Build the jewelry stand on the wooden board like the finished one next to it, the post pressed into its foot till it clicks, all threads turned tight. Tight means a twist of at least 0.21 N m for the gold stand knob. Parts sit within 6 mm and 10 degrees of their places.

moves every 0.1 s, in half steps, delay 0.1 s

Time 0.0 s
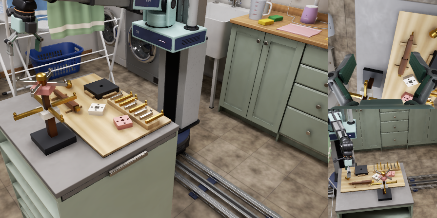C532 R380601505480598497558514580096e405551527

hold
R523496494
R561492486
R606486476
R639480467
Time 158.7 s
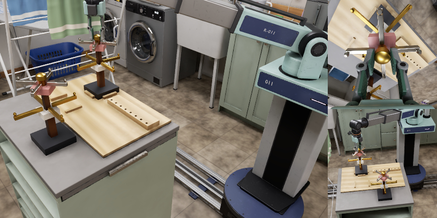C532 R442592534500600500599500487029e466541533

R500500500500652500500
R500500500500650500500
R500500500500650500500
R500500500500650500500
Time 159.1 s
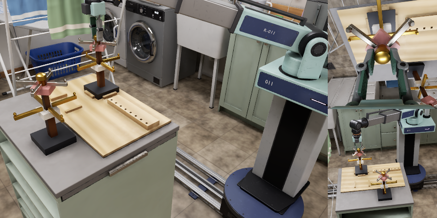C532 R442592534500600500557500417029e466541533

R500500500500650500500
R500500500500650500500
R500500500500650500500
R500500500500652500500
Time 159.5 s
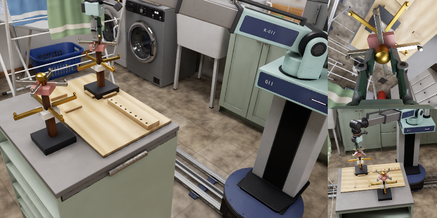C532 R442592534500600500478500403029e466541533

R500500500500652500500
R500500500500650500500
R500500500500650500500
R500500500500646500506
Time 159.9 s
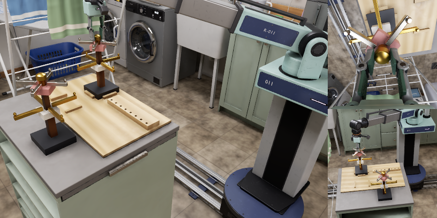C532 R442592534500600500413500451030e466541533

R500500500500490500500
hold
hold
hold
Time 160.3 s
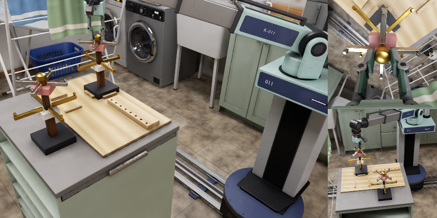C532 R442592534500600500401500486029e466541533

hold
R500500500500510500490
R500500500500526500500
R500500500500534500500
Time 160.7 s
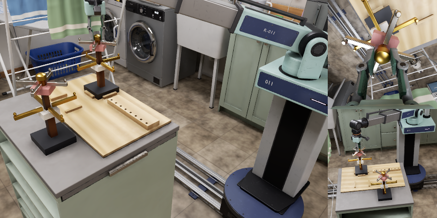C532 R442592534500600500406500467029e466541533

R500500500500534500500
R500500500500528500500
R500500500500522500500
hold
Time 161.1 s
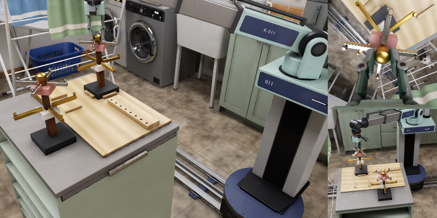C532 R442592534500600500401500484029e466541532

hold
hold
hold
R500500500500512500500
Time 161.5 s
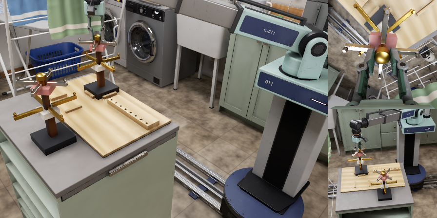C532 R442592534500600500401500489029e466541532

R500500500500522500500
R500500500500526500500
R500500500500522500500
R500500500500516500500
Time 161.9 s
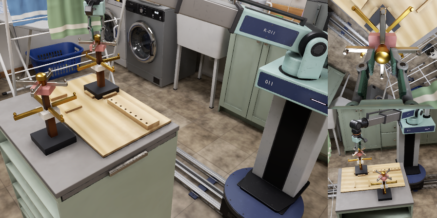C532 R442592534500600500400500498029e466541532

hold
hold
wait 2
R500500500500502500531
hold
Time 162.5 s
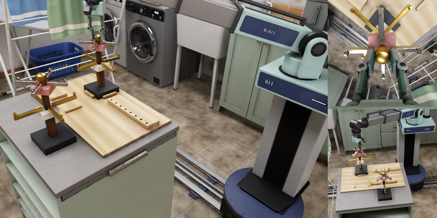C532 R442592534500600500400500502029e466541532

hold
hold
hold
hold
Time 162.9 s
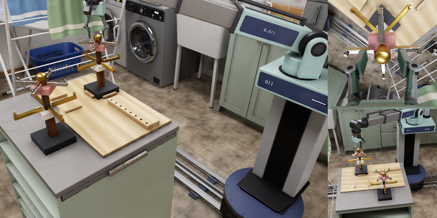C532 R442592534500600500400500503060e466541532

R500486500
R500460500
R506436500501494508500
R515420499502482520500
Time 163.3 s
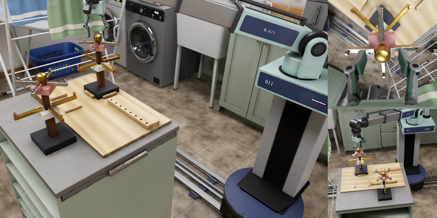C532 R442590534500600500400500503060e466540532

R527420500505468534500
R535424499508456544500
R537438498509456546500
R533450498509462541500
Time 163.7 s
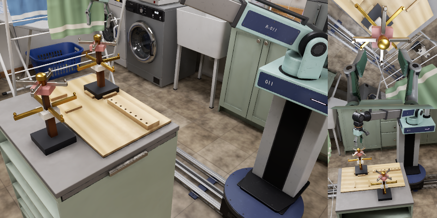C532 R445578533485599501402485489060e477529532

R523466499507474529500
R513482500506484517500
hold
hold
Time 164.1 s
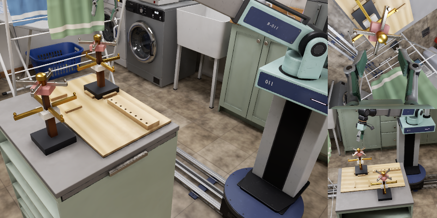C532 R449571533467594501410468471060e492526532

hold
hold
hold
hold
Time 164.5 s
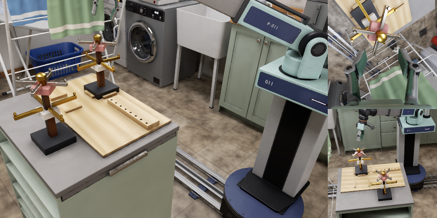C532 R450571533466594501410468470060e492526532

hold
hold
hold
hold
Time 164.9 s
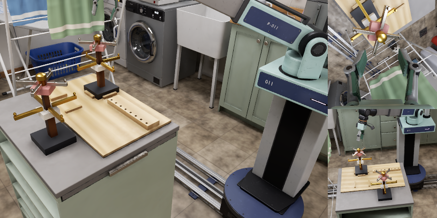C532 R450571533466594501410468470060e492527532

done
